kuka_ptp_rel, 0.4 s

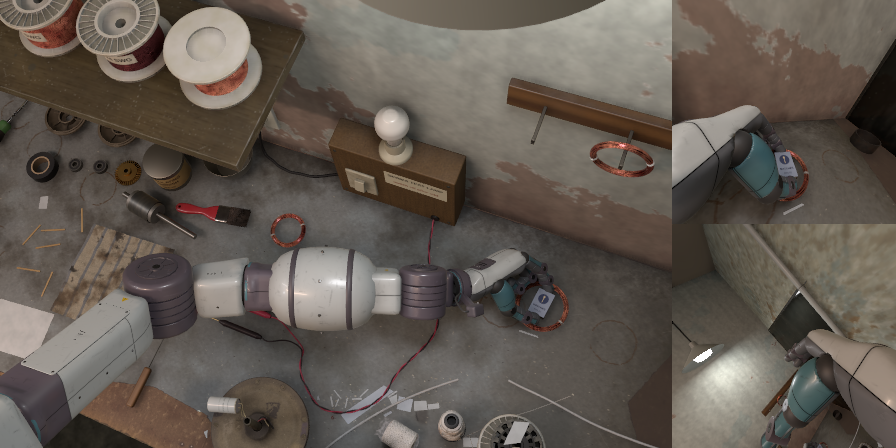R joints 84 38 -18 115 -94 60 -100, 610 -64 791, -10 98 -17, 97 13 21, 119, tips 21 -14 152, 30 130 154, 6 130 155. L joints 39 46 -21 75 20 -36 95, 844 565 28, 61 -35 -71, -50 -86 -1, 25, tips 23 -26 153, 22 -88 154, 9 -56 78. Torso joints 517. Camera 669 187 1417, -13 37 -92, 99 0 -14

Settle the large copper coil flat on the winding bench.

L: PTP_REL {A1 -0.08, A2 -0.67, A3 0.00, A4 -1.11, A5 -0.45, A6 0.94, A7 -0.19}
L: GRIP(10.6)
